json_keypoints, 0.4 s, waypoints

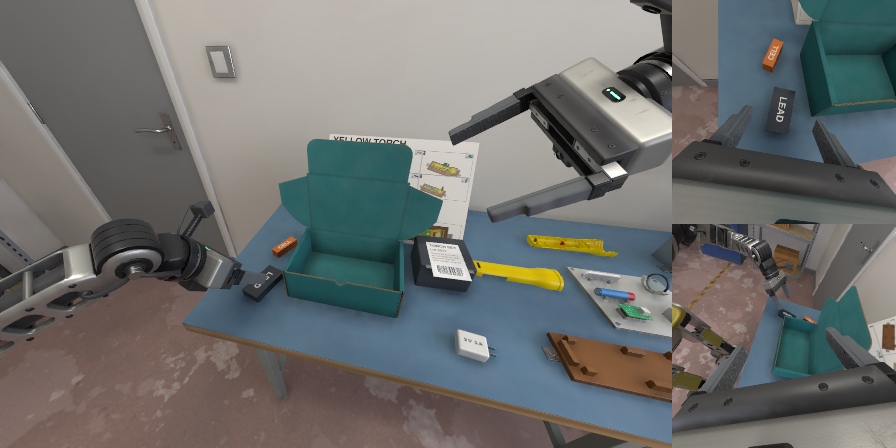R 405 -82 1144, -2 83 -55, 87 28 40, 110. L 399 283 893, 62 -18 -77, -29 -96 0, 85. Base. Camera 125 20 1243, 79 19 -58, 23 -97 0
{"right": {"points": [407.5, -181.6, 1210.1, 348.5, -99.9, 1118.1, 462.1, -63.3, 1169.5]}, "left": {"points": [325.0, 305.1, 984.7, 383.6, 232.8, 892.5, 414.2, 333.2, 893.0]}, "base": [0.0, 0.0, 0.000]}

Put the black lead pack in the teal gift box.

{"right": {"points": [407.7, -181.5, 1210.0, 348.7, -99.8, 1118.0, 462.3, -63.2, 1169.4]}, "left": {"points": [362.7, 295.7, 913.4, 421.4, 222.7, 821.9, 452.0, 323.1, 821.6]}, "base": [-0.2, 0.0, 0.000]}
